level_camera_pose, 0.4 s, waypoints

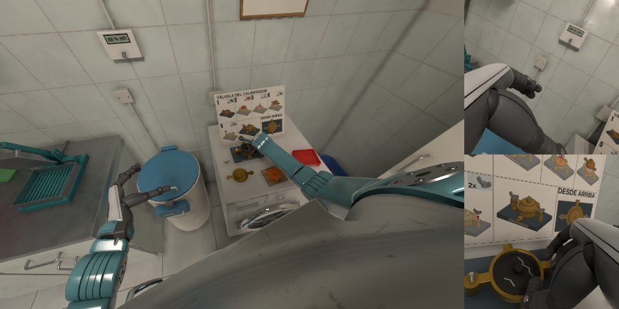R 106 642 561, -29 94 18, 49 -2 87, 18, tips 17 24 106, 17 69 108, 7 44 74. L -234 390 222, 46 33 83, 85 12 -51, 96, tips 15 12 123, 21 -106 124, 4 -106 125. Base. Camera 724, 0 78 62, 100 0 0
R526661390471594518549498587018t500500500i500500500m500500500 L442598305546533583585512449096t500500500i500500500m500500500 B500500500

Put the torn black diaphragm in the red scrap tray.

R521670395470594518549498587018
